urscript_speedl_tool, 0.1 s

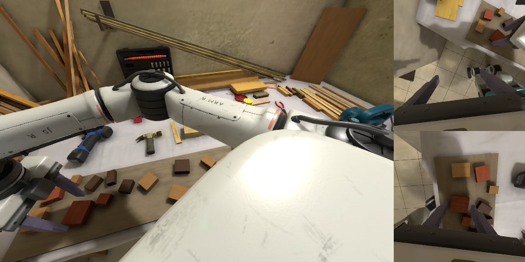R -345 406 99, 0 100 0, -5 0 100, 72. L -415 237 -144, 0 100 1, 68 0 73, 128. Base. Camera 462, 0 71 70, 100 0 0

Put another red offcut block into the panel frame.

speedl(in_tool([-0.001, -0.001, 0.053, 0.00, 0.01, -0.03]), a=5) # right
rq_move(112) # right
speedl(in_tool([0.000, 0.000, 0.000, 0.00, 0.00, 0.00]), a=5) # left
rq_move(0) # left
set_base([0.000, 0.000, 0.00])
